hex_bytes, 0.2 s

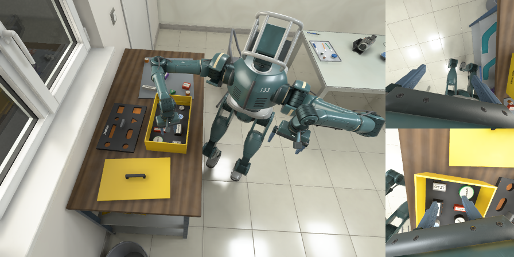R -88 955 650, -1 100 0, -95 -1 -30, 57. L 423 784 475, 0 100 0, -88 0 47, 110. Base. Camera 1107, 3 82 57, 100 -4 0

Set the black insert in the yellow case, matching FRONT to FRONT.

79A8838188028009CB7C0800800800800800800000800800800
